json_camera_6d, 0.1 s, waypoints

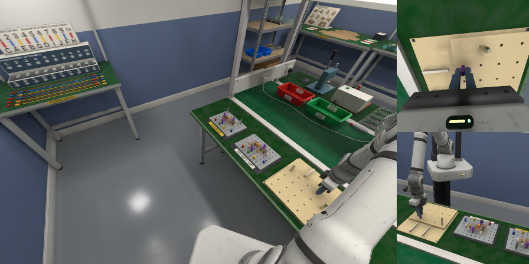R 585 279 770, 0 70 71, -86 37 -36, 11. Base. Camera 1551, 0 -70 -72
{"arm": {"position": [0.585, 0.279, 0.770], "rotation": [0.515, 0.613, -0.599, -0.857, 0.366, -0.362], "gripper": 0.011}, "base": [0.000, 0.000, 0.000]}

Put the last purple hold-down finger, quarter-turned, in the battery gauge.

{"arm": {"position": [0.584, 0.272, 0.763], "rotation": [0.524, 0.606, -0.598, -0.852, 0.376, -0.366], "gripper": 0.000}, "base": [-0.001, 0.000, 0.000]}
